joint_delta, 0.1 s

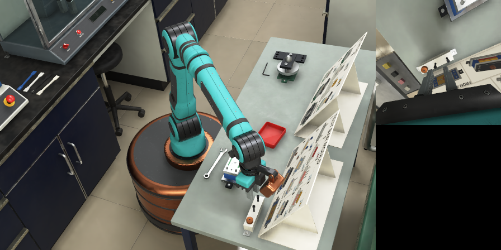R joints 27 10 93 1 75 -29, 687 -317 116, 4 0 -100, -3 100 0, 25. Camera 1250 -1071 1370, -53 49 -69, 75 64 -13

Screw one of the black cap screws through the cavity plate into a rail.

R500524480490514439500
